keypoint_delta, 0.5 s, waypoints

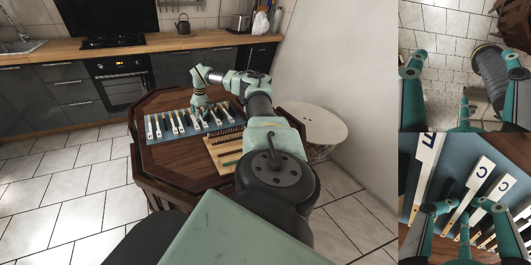R 4 521 676, 0 100 0, -95 0 -30, 26, tips 0 -21 147, 18 10 147, -18 10 147. L -491 215 81, 0 100 0, 56 0 83, 142, tips 0 82 147, 71 -41 147, -71 -41 147. Base. Head -56 43. Camera 1296, 0 68 73, 100 0 0

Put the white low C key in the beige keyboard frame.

R500500500490499497511499504t500503499i495497500m507496500 L500500500 B500500500
